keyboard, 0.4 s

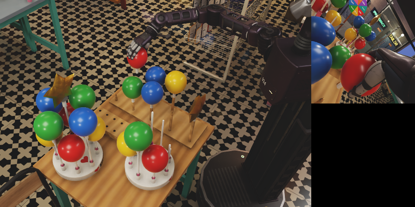R -43 934 1159, -30 92 -23, -59 -37 -71, 81, tips 13 -11 103, 18 91 103, 3 91 105, -11 88 103, -24 86 87. Base. Camera 1204, 3 74 67, 100 -4 0

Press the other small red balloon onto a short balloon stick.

> r62 s63 i1 q10 x6
